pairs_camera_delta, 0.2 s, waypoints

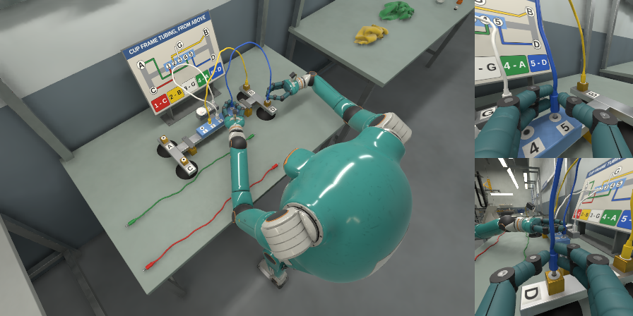R 154 -299 1271, -90 39 -21, -44 -77 46, 6, tips 0 -14 144, 12 8 146, -12 11 146. L -26 -249 1239, -12 -83 55, 99 -7 12, 6, tips 0 13 144, 12 -9 146, -12 -11 147. Base. Camera 1040, 1 -53 -85

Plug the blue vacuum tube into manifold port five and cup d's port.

R: position x=+0 y=+4 z=+6 grip=-6 thumb thumb_x=+0 thumb_y=+28 thumb_z=-16 index index_x=+0 index_y=-22 index_z=-12 middle middle_x=+0 middle_y=-23 middle_z=-12 | L: position x=+0 y=+4 z=+6 rotation rx=-0.1 ry=+0.0 rz=+0.0 grip=-6 thumb thumb_x=+0 thumb_y=-28 thumb_z=-16 index index_x=+0 index_y=+21 index_z=-11 middle middle_x=+0 middle_y=+24 middle_z=-12 | base forward=+0 left=+0 turn_left=+0.0
